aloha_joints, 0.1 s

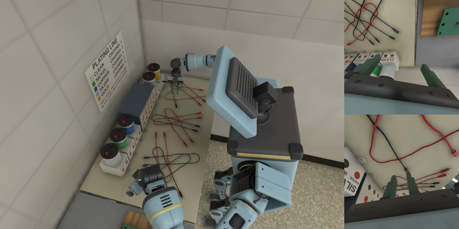R joints 105 58 -103 63 121 -80 -102, 523 -441 83, -8 42 -90, -98 -18 0, 26. L joints 127 67 -103 117 86 -69 32, 495 300 224, 40 -15 -91, 34 94 0, 110. Torso joints 470. Base. Camera 264 596 1109, 17 -62 -77, -96 -27 1
[2.222, 1.163, -1.800, 2.049, 1.496, -1.204, 0.562, 1.00, 1.841, 1.017, -1.794, 1.095, 2.117, -1.397, -1.774, 0.24, 0.470, 0.000, 0.000, 0.000]

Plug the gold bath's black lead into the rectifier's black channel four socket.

[2.223, 1.164, -1.799, 2.049, 1.497, -1.205, 0.562, 1.00, 1.822, 0.977, -1.802, 1.121, 2.094, -1.431, -1.920, 0.24, 0.469, 0.000, 0.000, 0.000]
